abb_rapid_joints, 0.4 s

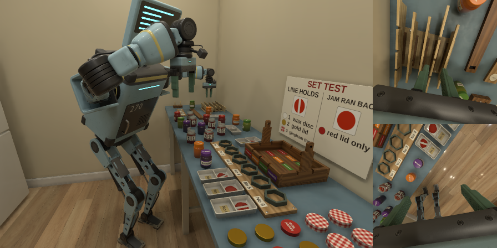R joints 136 36 -73 94 -73 115 -116, 488 -192 342, 0 0 -100, 0 -100 0, 110. L joints 110 110 -83 65 94 -90 -95, 184 812 133, 0 -1 -100, -77 -64 1, 26. Torso joints 373. Base. Camera 843 -827 460, -45 83 -32, 88 48 -1
T_ROB_R: MoveAbsJ [135.8,36.4,-72.8,94.4,-73.4,115.0,-116.2], vmax, fine, tool0;
T_ROB_R: g_MoveTo 110.0;
T_ROB_L: MoveAbsJ [110.1,109.7,-83.0,64.6,93.9,-90.0,-95.0], vmax, fine, tool0;
T_ROB_L: g_MoveTo 26.0;
Set_torso [373.1];
Set_base [0.0,0.0,0.0];

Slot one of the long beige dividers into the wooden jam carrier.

T_ROB_L: MoveAbsJ [110.1,109.5,-85.9,64.4,94.9,-87.2,-95.3], vmax, fine, tool0;
Set_base [-0.1,-0.2,0.0];
